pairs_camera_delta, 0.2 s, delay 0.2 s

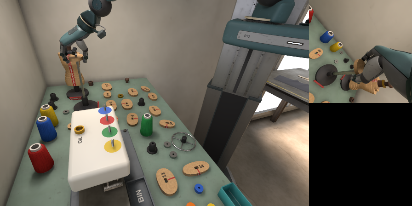R -322 -176 639, -17 65 74, -94 13 -33, 31, tips 15 15 125, 15 79 126, 6 43 74. Base. Camera 478, 7 -84 -54

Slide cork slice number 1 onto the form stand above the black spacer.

position x=-2 y=+28 z=+19 rotation rx=+0.1 ry=-1.2 rz=+1.6 grip=-1 thumb thumb_x=+0 thumb_y=+0 thumb_z=+0 index index_x=+0 index_y=+0 index_z=+0 middle middle_x=+0 middle_y=+0 middle_z=+0 | base forward=+0 left=+0 turn_left=+0.0
